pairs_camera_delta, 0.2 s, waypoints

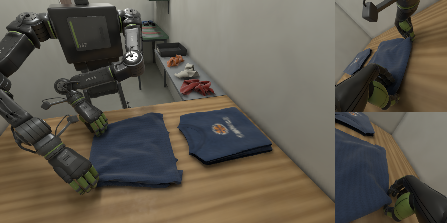R -264 228 538, 8 81 58, 89 20 -40, 31, tips 15 24 124, 21 69 125, 4 70 126, -13 69 122, -28 72 109. L -321 91 710, 8 82 57, -84 -25 48, 31, tips 15 -24 125, 21 -70 125, 4 -70 125, -12 -70 122, -28 -72 109. Base. Camera 547, 2 -78 -62

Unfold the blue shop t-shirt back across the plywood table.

R: position x=-1 y=-4 z=-4 grip=-1 thumb thumb_x=-1 thumb_y=-1 thumb_z=+1 index index_x=+0 index_y=+1 index_z=+0 middle middle_x=-1 middle_y=+1 middle_z=-1 ring ring_x=+0 ring_y=+0 ring_z=+0 little little_x=+0 little_y=+0 little_z=+0 | L: position x=-2 y=-4 z=-5 grip=+1 thumb thumb_x=+0 thumb_y=+0 thumb_z=+0 index index_x=+0 index_y=+0 index_z=+0 middle middle_x=+0 middle_y=+0 middle_z=+0 ring ring_x=+0 ring_y=+0 ring_z=+0 little little_x=+0 little_y=+0 little_z=+0 | base forward=+0 left=+0 turn_left=+0.0
